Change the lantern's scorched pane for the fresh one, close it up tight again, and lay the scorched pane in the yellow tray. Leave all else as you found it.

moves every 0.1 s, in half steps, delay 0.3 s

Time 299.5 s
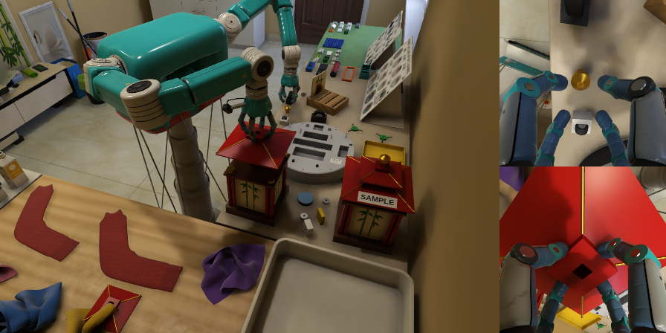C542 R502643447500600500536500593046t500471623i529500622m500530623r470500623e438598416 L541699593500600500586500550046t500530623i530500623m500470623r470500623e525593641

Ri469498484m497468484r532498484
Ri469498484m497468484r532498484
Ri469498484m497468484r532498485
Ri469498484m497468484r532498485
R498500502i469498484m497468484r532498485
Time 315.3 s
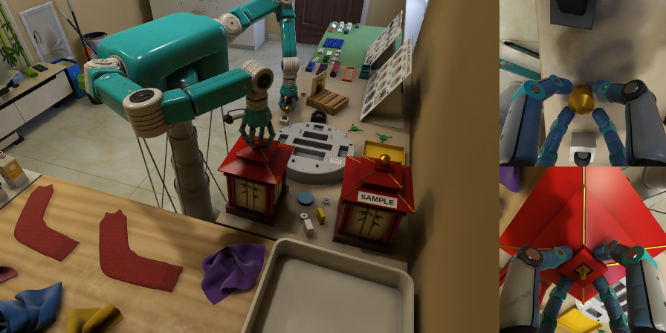C542 R503651447500600500536500593036t500476623i526500622m500525623r476500623e438604415 L541711593500600500586500550030t500522623i523500623m500479623r476500623e531602638

Lt500501500i500500499m500500499r504500500
L500488500i500500499r502500500
R500496502500496500500 L500472500t500492497i490500496m500511496r508500497
R498494502 L501450478500498500500t500486494i481500492m500520491r516500492
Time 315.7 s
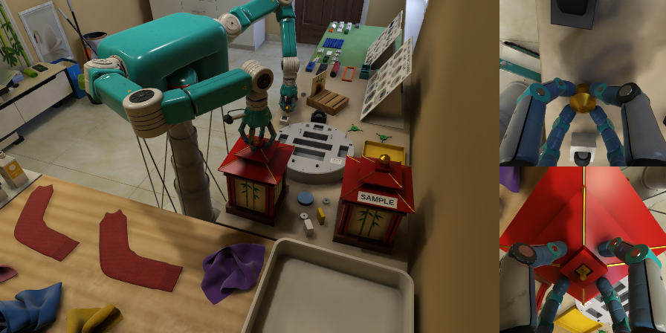C542 R502651447500600500536500593050t500469623i530500623m500532623r469500623e438604415 L541711593500600500586500550025t500519624i519500624m500481624r480500623e531602638

L507432450500496500500t500488495i483500493m500518493r514500493
R498484500 L512426425500494500500t500491496i487500493m500513493r511500494
R500498500 L497508510500500500500t500503504i504500505m500495505r496500505
Lt500503504i503500505m500496505
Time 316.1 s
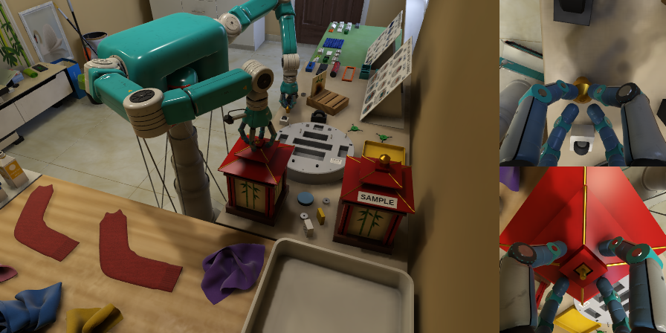C542 R503651447500600500534500594050t500469623i531500623m500532623r469500623e438604415 L541706591501600500586500551012t500514621i512500621m500488621r487500621e529599639

Lt500502503i502500504m500497504r497500504
Lt500497501i497500501m500502501r502500501
Lt500496500i495500500m500505500r504500500
Lt500495500i494500500m500505500r505500500
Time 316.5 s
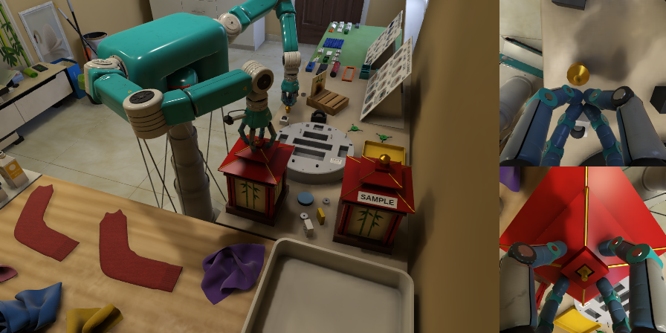C542 R503651447500600500534500594050t500469623i531500623m500532623r468500623e438604415 L542704589500600500585500552007t500511622i510500622m500491622r489500622e529599639

Lt500502500i502500500m500497500r497500500
L498496506t500513500i513500499m500487499r488500500
L497494512t500521500i522500499m500479499r480500500
L497494518m500481500
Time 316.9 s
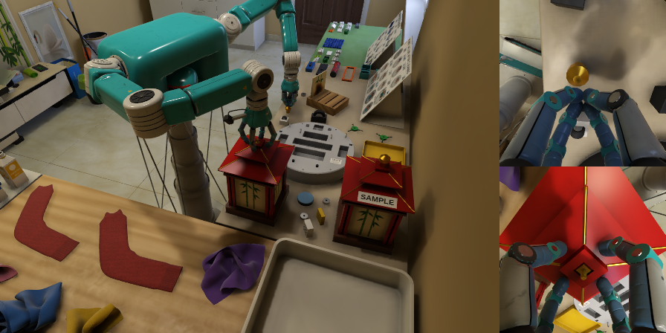C542 R503651447500600500534500594050t500469623i531500623m500532623r468500623e438604415 L542703589501600500586500552003t500508623i508500624m500492624r491500623e529598639

L497496518500500502500i513500500r488500500
L497502512
L498512506
L498522502
